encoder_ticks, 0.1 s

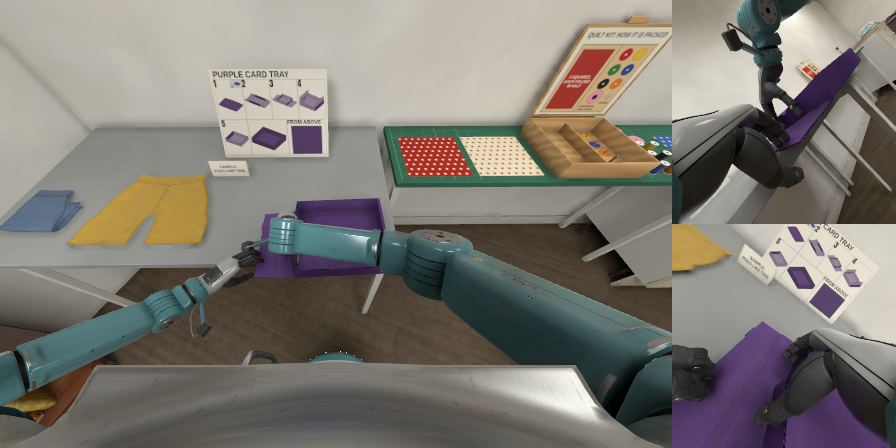R joints 56 -10 -87 64 13 -68 87, 472 147 27, 2 14 -99, 100 4 3, 86, tips 15 -4 124, 21 97 125, 4 97 125. L joints 9 58 -55 91 31 27 11, 392 236 -4, 47 -43 -77, -57 53 -63, 43, tips 15 -18 124, 21 -76 125, 4 -77 125. Torso joints 355. Base. Head 0 55. Camera 123 0 600, 57 0 -82, 0 -100 0
2684,1933,1056,2781,2195,1279,3034,86,15,-4,124,21,97,125,4,97,125,2145,2712,1425,3084,2398,2361,2172,43,15,-18,124,21,-76,125,4,-77,125,355,0,0,2048,2048,2675

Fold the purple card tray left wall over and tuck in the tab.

2682,1966,1061,2814,2197,1277,3028,86,15,-4,124,21,97,125,4,97,125,2152,2710,1417,3079,2395,2351,2179,40,15,-18,124,21,-75,126,3,-71,125,355,0,0,2048,2048,2675
